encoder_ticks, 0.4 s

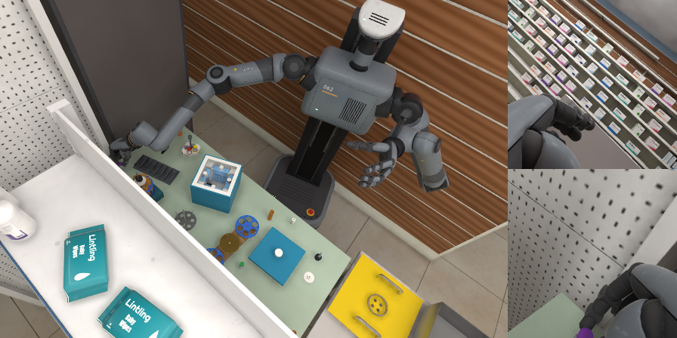R joints 38 70 -53 54 46 -57 103, 587 -717 52, 22 -2 -98, -1 -100 1, 1, tips 16 35 123, 25 61 124, 6 44 72, -13 40 64. L joints 19 47 9 143 -142 52 -71, 486 81 480, 49 -87 -1, -85 -48 -21, 96, tips 17 13 122, 29 -106 123, 6 -107 125, -18 -107 121. Torso joints 545. Camera 1035 -56 1049, -56 -14 -82, -40 91 12
2479,2839,1442,2659,2573,1397,3221,1,16,35,123,25,61,124,6,44,72,-13,40,64,2261,2583,2152,3672,435,2640,1236,96,17,13,122,29,-106,123,6,-107,125,-18,-107,121,545

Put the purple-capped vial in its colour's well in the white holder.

2317,3066,1478,2982,2609,1483,3242,0,18,40,122,25,56,123,6,44,67,-13,40,61,2259,2583,2152,3672,436,2638,1236,96,17,13,122,29,-106,124,6,-107,125,-18,-107,121,545
